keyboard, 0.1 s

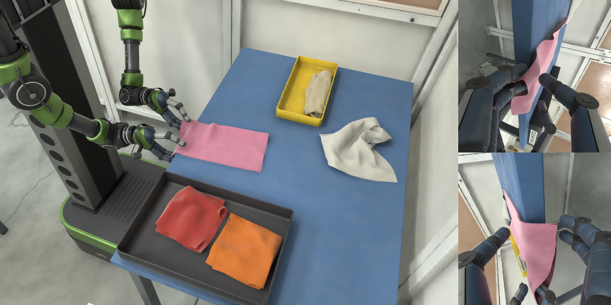R -167 902 792, 92 34 -19, -32 94 13, 66, tips 0 -42 146, 12 41 147, -12 41 147. L -150 875 901, 79 33 -51, 32 -94 -12, 13, tips 0 14 145, 12 -17 146, -12 -15 147. Base. Camera 892, 0 75 66, 100 0 0

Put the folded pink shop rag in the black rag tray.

L> f1 x9 thumb 0 -2 0 index 0 1 0 middle 0 1 0
